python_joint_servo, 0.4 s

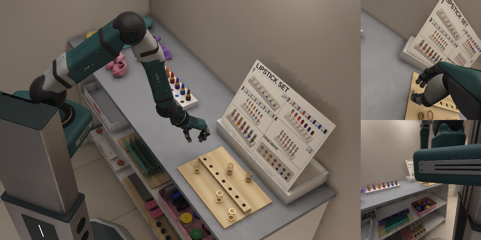R joints 57 47 122 -26 0, 340 -409 101, 1 0 -100, 54 -84 1, 26, tips 15 26 124, 24 67 125, 7 67 125. Torso joints 779. Base. Camera -798 -753 1401, 66 24 -71, 35 -94 1
arm.servo_j([1.000, 0.815, 2.125, -0.450, 0.006])
arm.gripper.move(0.026)
arm.move_thumb(0.015, 0.026, 0.124)
arm.move_index(0.024, 0.067, 0.125)
arm.move_middle(0.007, 0.067, 0.125)
torso.move(0.779)
base.move(0.000, 0.000, 0.000)

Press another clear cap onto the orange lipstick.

arm.servo_j([1.170, 0.844, 2.124, -0.472, 0.004])
arm.move_thumb(0.016, 0.027, 0.124)
